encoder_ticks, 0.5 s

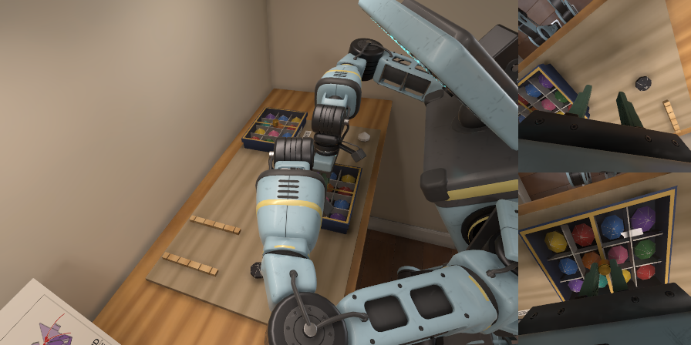R joints 134 21 -96 112 -80 84 -90, 419 -39 71, 0 0 -100, 0 100 0, 21. L joints 125 43 -79 118 99 -101 31, 437 171 116, 0 0 -100, 71 70 0, 46. Torso joints 349. Base. Camera 290 623 693, 34 -68 -65, -92 -38 -9
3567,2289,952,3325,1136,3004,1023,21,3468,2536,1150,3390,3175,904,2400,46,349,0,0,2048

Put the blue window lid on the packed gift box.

3563,2288,951,3322,1137,3005,1020,35,3468,2536,1150,3391,3175,904,2401,46,349,0,0,2048
